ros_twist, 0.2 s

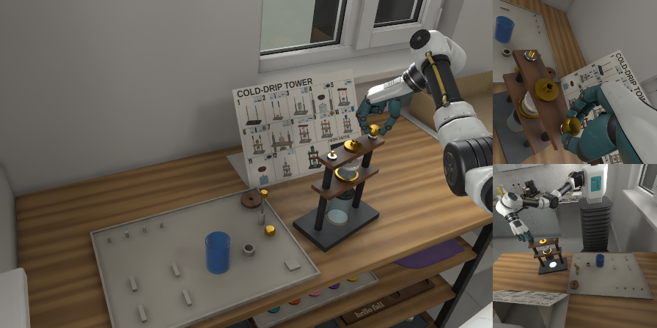R 583 -498 277, 0 1 -100, 76 65 1, 21, tips 16 29 124, 23 65 125, 6 65 125, -9 40 63, -21 39 56. Base. Camera 11 274 825, 66 -45 -60, -54 -84 4

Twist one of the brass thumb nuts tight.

twist: {linear: {x: -0.002, y: 0.000, z: 0.001}, angular: {x: -0.02, y: -0.02, z: -0.11}}
gripper: {position: 0.006}
thumb: {thumb_x: 0.000, thumb_y: 0.000, thumb_z: 0.000}
index: {index_x: 0.003, index_y: -0.007, index_z: 0.004}
middle: {middle_x: 0.000, middle_y: 0.000, middle_z: 0.000}
ring: {ring_x: 0.000, ring_y: 0.000, ring_z: -0.011}
little: {little_x: -0.003, little_y: 0.001, little_z: -0.009}
cmd_vel: {linear: {x: 0.000, y: 0.000}, angular: {z: 0.00}}
